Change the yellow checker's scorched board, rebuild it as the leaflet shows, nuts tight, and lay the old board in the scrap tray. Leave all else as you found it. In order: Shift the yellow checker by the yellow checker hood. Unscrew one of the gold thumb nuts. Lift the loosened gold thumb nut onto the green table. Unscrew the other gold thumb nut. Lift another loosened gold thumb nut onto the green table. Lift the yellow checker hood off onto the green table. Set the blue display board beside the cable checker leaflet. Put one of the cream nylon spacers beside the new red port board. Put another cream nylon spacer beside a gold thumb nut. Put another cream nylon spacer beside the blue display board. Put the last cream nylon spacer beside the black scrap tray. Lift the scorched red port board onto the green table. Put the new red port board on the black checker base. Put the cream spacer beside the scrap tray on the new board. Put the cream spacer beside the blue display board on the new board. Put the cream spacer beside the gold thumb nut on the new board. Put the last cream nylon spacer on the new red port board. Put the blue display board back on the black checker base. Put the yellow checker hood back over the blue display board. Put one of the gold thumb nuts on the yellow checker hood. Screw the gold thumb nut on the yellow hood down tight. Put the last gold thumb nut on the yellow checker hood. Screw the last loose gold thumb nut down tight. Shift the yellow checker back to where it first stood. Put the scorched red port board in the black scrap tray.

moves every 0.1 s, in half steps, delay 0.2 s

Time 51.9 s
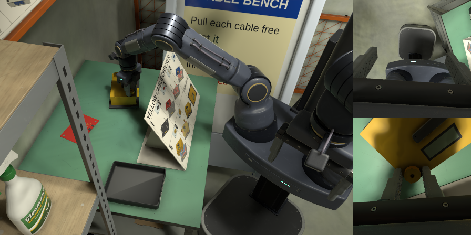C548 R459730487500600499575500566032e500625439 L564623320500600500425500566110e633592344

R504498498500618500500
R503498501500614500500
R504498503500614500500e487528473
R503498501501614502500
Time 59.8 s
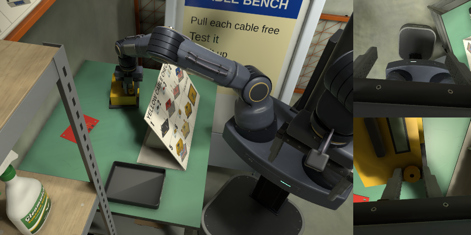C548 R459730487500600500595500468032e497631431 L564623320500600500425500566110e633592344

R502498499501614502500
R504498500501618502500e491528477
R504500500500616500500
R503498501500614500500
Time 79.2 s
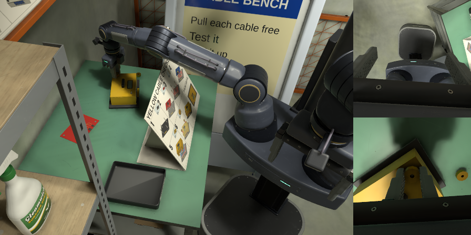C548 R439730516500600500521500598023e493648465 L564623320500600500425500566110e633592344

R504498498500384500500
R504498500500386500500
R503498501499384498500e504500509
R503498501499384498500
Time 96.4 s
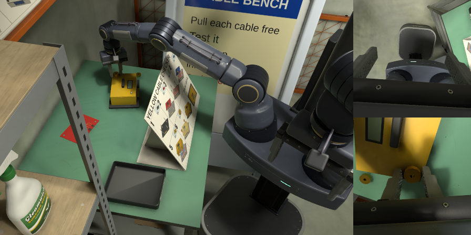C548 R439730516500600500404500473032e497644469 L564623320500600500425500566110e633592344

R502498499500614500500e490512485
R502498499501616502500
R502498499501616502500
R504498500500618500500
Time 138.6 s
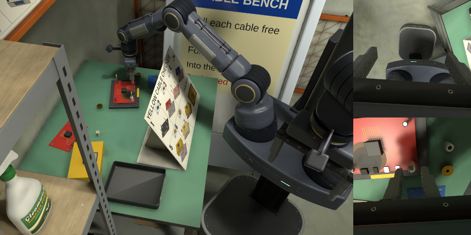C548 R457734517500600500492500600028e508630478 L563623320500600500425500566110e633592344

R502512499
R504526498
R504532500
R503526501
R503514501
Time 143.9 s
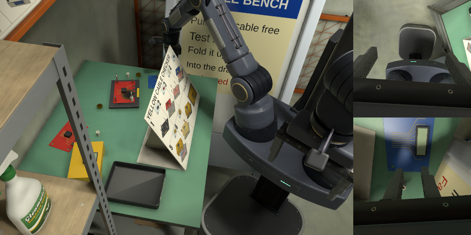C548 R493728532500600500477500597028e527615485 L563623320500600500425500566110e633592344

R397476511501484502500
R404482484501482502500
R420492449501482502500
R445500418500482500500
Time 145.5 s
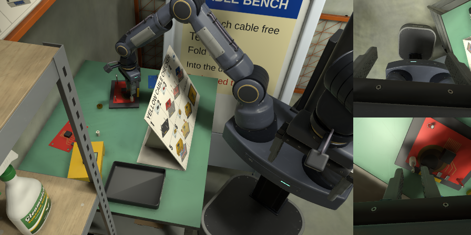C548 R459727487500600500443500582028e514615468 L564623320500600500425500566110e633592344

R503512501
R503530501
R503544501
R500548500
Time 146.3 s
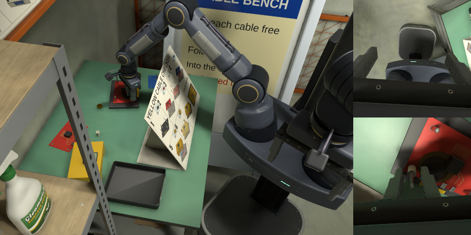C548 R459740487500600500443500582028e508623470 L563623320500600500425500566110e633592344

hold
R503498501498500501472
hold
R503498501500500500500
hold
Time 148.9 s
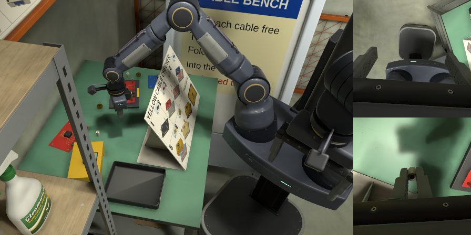C548 R451727440500600499470500595012e509614450 L564623320500600500425500566110e633592344

R486518400500518500500
R487530407498518501500
R489544417498518501500
R493562439501516502500
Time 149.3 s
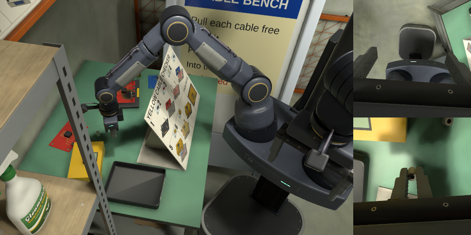C548 R447733420500600499484501599012e504619438 L564623320500600500425500566110e633592344

R496568464501514502500
R499552485
R503526496498504501500
R503508501
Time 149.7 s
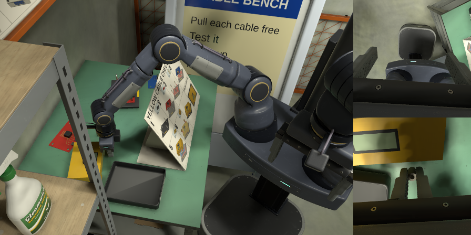C548 R446744413500600500492500600012e498629430 L563623320500600500425500566110e633592344

R503504501500500500516
hold
hold
hold
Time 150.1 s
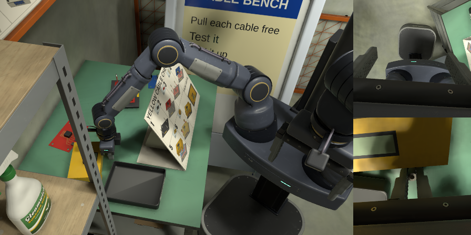C548 R446746413500600500492500600012e497630430 L564623320500600500425500566110e633592344

hold
hold
hold
hold
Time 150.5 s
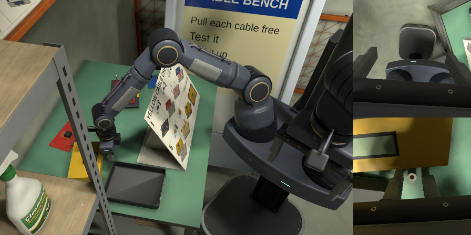C548 R446746413500600500492500600028e497630430 L564623320500600500425500566110e633592344

R504480498
R504458503500500500512
R503438525
R504434551
R504452578
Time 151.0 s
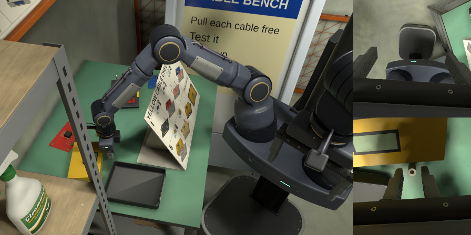C548 R447737417500600500492500600038e500625432 L564623320500600500425500566110e633592344

R504474596
R505490608
R504496607
R505498608
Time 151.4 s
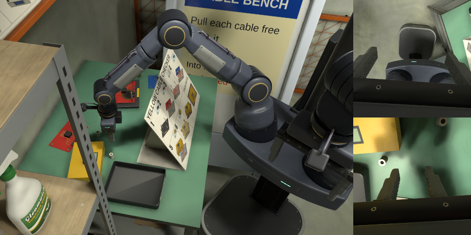C548 R447732434500600499492500600040e504620443 L564623320500600500425500566110e633592344

R504498607
R504498607
R505498604
R503498605
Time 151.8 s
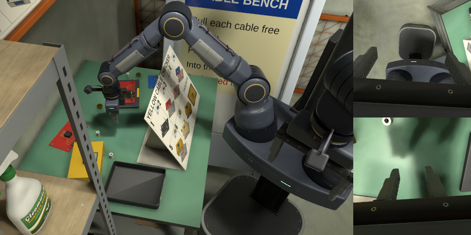C548 R447732459500600499492501600040e505620453 L564623320500600500425500566110e633592344

R505498608
R505498608
R504498607
R503502605
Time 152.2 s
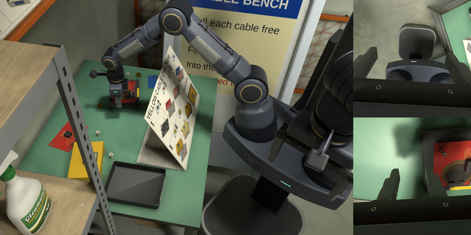C548 R448732479500600499492501600040e506623463 L564623320500600500425500566110e633592344

R506506601
R504514578
R503518552
R504514522
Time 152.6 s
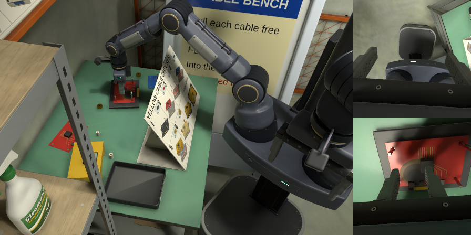C548 R448735500500600499492501600040e505629472 L564623320500600500425500566110e633592344

hold
hold
hold
R502510499500502500500
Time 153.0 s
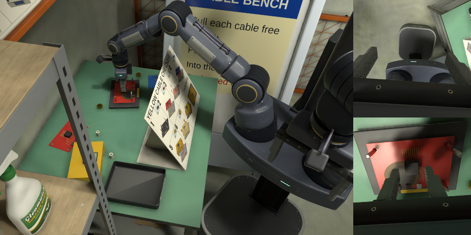C548 R449736502500600500492500600040e505630473 L564623320500600500425500566110e633592344

R502520499
R502526499
R501520502
R503514501
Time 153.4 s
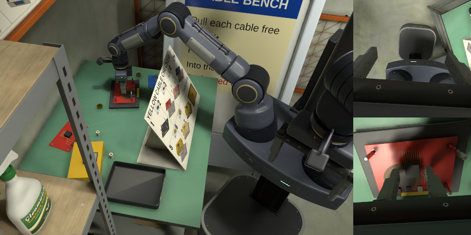C548 R448740502500600500493500600040e504633474 L563623320500600500425500566110e633592344

hold
hold
R502496499501500502460
hold
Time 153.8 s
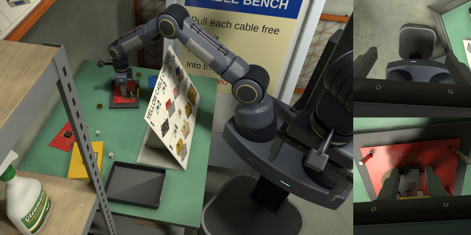C548 R449742502500600500493500600040e503634474 L564623320500600500425500566110e633592344

hold
hold
hold
hold
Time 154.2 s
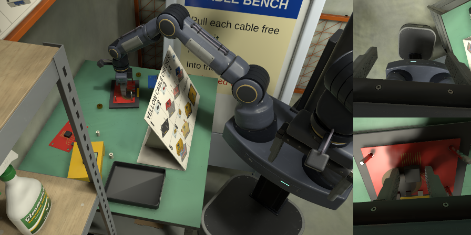C548 R448742502499600500493500600023e503634474 L564623320500600500425500566110e633592344

hold
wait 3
R502478499
R502458499
R503440501
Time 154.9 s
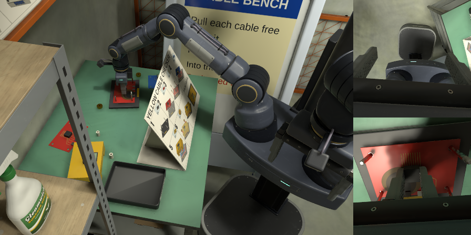C548 R448741501500600500493500600023e504633474 L564623320500600500425500566110e633592344

R503434501
R503430501
R504434494
R503450463
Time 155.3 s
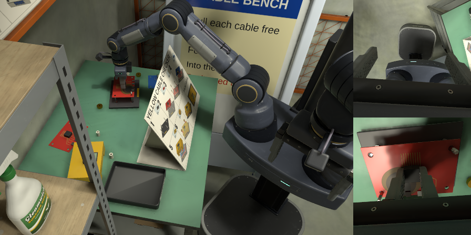C548 R448729501499600500493500600023e507626472 L564623320500600500425500566110e633592344

R501470428
R499492405
R499506396
R499514392
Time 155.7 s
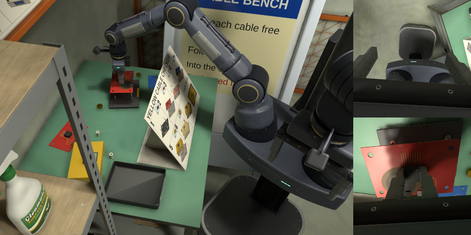C548 R448721489499600500493500600023e510619466 L564623320500600500425500566110e633592344

R498516394
R500526398
R501540409
R501564428499498498500e469532477
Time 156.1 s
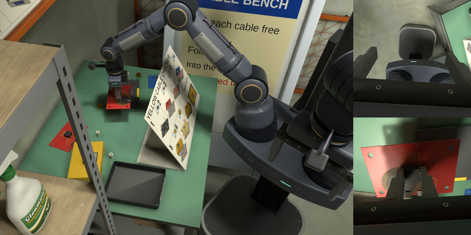C548 R447724469499600500493500600023e508617457 L564623320500600500425500566110e633592344

R501580451e463546487
R502582477
R503568492
R503542501
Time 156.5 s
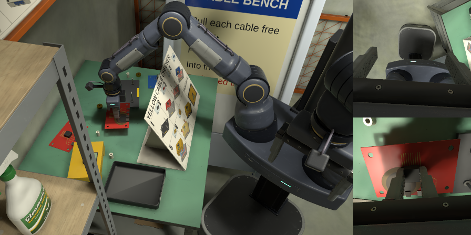C548 R447741456501600500492500600023e501625454 L563623320500600500425500566110e633592344

R503518501501500502517
hold
hold
hold
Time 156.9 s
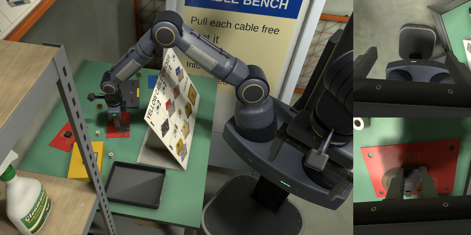C548 R447746456500600500492500600023e499629453 L564623320500600500425500566110e633592344

hold
R502498499
hold
hold
hold
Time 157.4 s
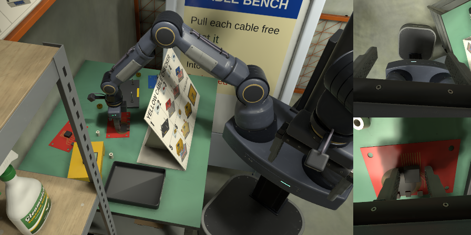C548 R447747455500600500492500600040e499629453 L564623320500600500425500566110e633592344

R503474501
R497450499500502500500
R473438495501512506500
R448444489502524508500
R422462486502530510500
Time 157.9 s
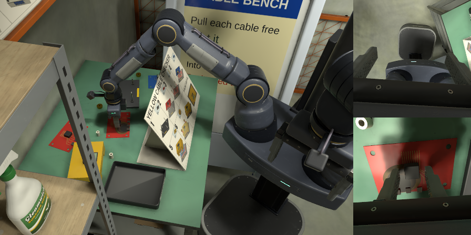C548 R446741455500600500494500600040e501625453 L564623320500600500425500566110e633592344

R413482484502532510500
R404494484503532512500
R403496482503532512500
R406502483502530513500
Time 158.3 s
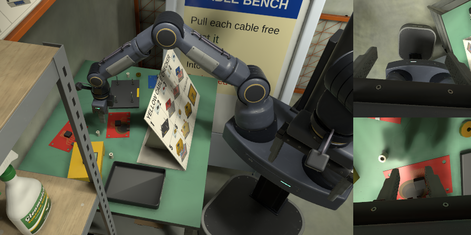C548 R427734452492600504518498598040e496631447 L563623320500600500425500566110e633592344

R414506483502528513500
R434514487501524511500
R458518491500516509500
R482512500500508504500
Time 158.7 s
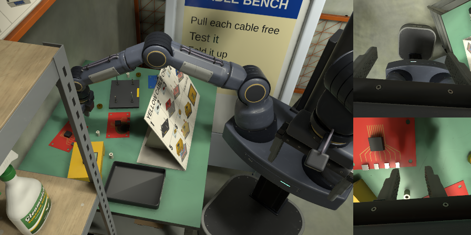C548 R410735449487599507536499593040e490648442 L563623320500600500425500566110e633592344

hold
hold
hold
R487488482503496512500
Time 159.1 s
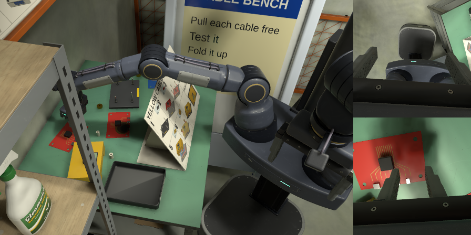C548 R406738449485599507541500591040e488652441 L564623320500600500425500566110e633592344

R469482464508492521500
R464486453509490524500
R467498458508490521500
R481500474504492514500
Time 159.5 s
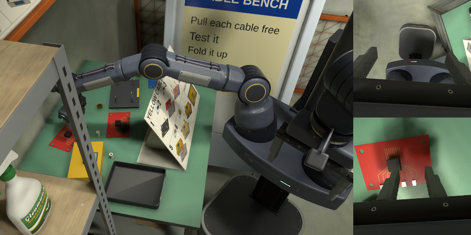C548 R402736444475596510538500593040e489649436 L564623320500600500425500566110e633592344

R494498492
hold
hold
R503518501
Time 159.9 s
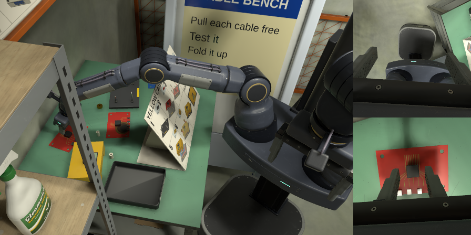C548 R398736439467594512534500594040e489650434 L563623320500600500425500566110e633592344

R503536501500502500500
R503546501
R500536500
R503522501
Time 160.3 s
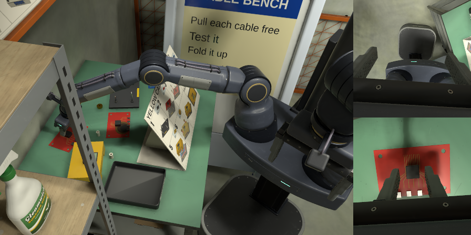C548 R398742439468594512535500594040e488654434 L563623320500600500425500566110e633592344

R503506501
hold
R503496501500500500460
hold
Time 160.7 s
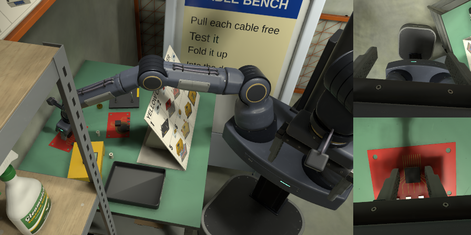C548 R398746439468594512535500594040e488657434 L564623320500600500425500566110e633592344

hold
hold
hold
hold
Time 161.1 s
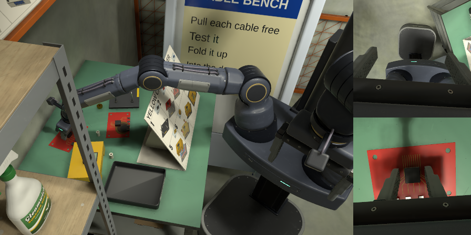C548 R397746439468594512535500594023e488657434 L564623320500600500425500566110e633592344

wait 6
R503492501
R505484502
R510456506500496500500
R518432518500490500500
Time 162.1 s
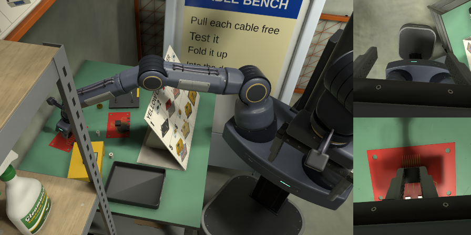C548 R398745439468594512535500594023e488656434 L563623320500600500425500566110e633592344

R535424541500486500500
R552440564500486500500
R565456580500486500500
R572470585500486500500
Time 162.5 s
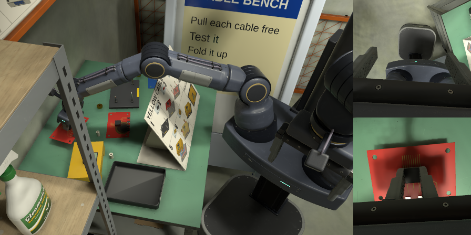C548 R404732447467594509526500596023e493639440 L564623320500600500425500566110e633592344

R573478589499484498500
R572480585499484498500
R573480589500484500500
R572480585500486500500
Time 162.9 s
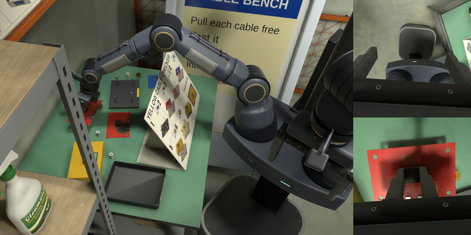C548 R417727463466594506517500599023e501625454 L564623320500600500425500566110e633592344

R573480587500486500500
R573480587499486498500
R573480589499484498500
R573484587500484500500
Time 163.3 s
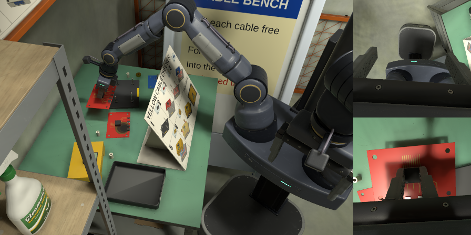C548 R433723483466594502505500600023e512617467 L564623320500600500425500566110e633592344

R566496579500486500500
R555510565500488500500
R534516539500492500500
R514516515
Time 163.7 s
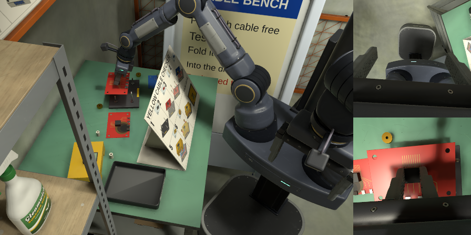C548 R447722500466594498495500600023e520615478 L564623320500600500425500566110e633592344

hold
hold
hold
hold
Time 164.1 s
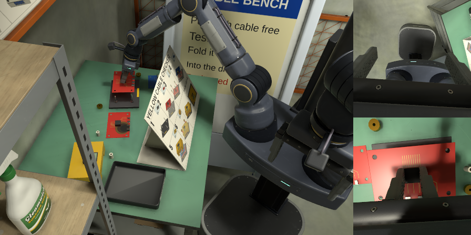C548 R448725502466594497493500600023e521616480 L563623320500600500425500566110e633592344

R502502499
R502506499
R502506499
R503504501
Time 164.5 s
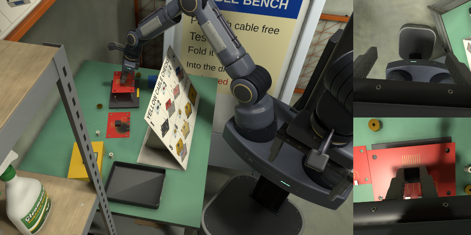C548 R448726501466594497493500600023e520617480 L564623320500600500425500566110e633592344

R503502501
R503504501
hold
hold
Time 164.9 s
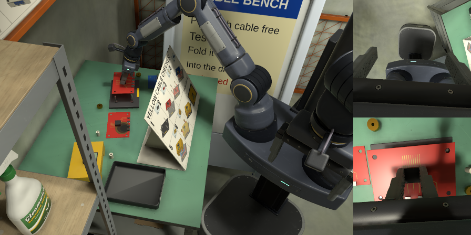C548 R448727502466594497493500600023e520617480 L564623320500600500425500566110e633592344

hold
R504512498
R504528498
R504540500
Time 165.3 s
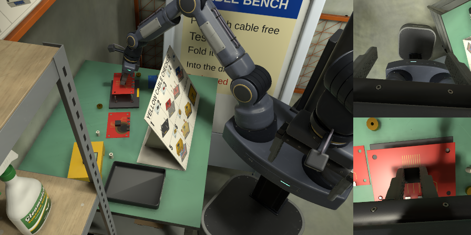C548 R448728502466594497493500600023e519618481 L564623320500600500425500566110e633592344

R503544501
R503542501
R503536501
R504524500
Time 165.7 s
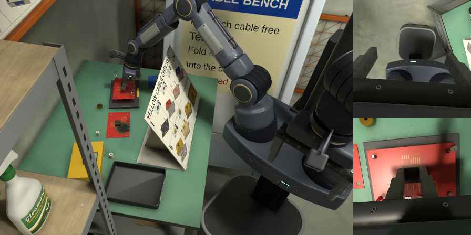C548 R448738501466594497493500600023e516623483 L563623320500600500425500566110e633592344

R504512500500500500517
hold
hold
hold
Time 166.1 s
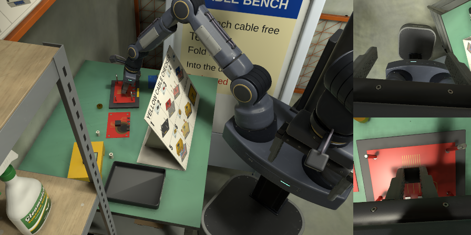C548 R448741501466594497493500600034e515626484 L564623320500600500425500566110e633592344

hold
hold
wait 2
R503474501
R502450495500498500488
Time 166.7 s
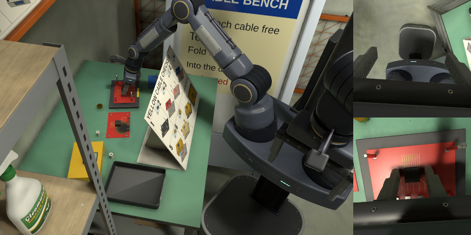C548 R448741502466594497493500600040e515626484 L564623320500600500425500566110e633592344

R501432471503492496500
R501434442506486493500
R499452414506482490500
R501478400506482488500
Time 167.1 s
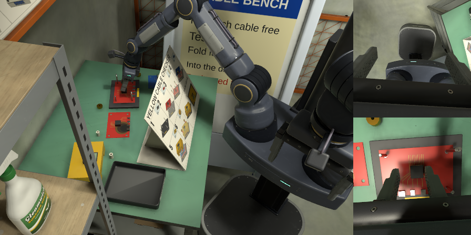C548 R448728493469595498486498599036e518617477 L564623320500600500425500566110e633592344

R500494389506482488500
R500496389506482488500e485490454
R502498388504482489500e484496457
R502498388504482489500
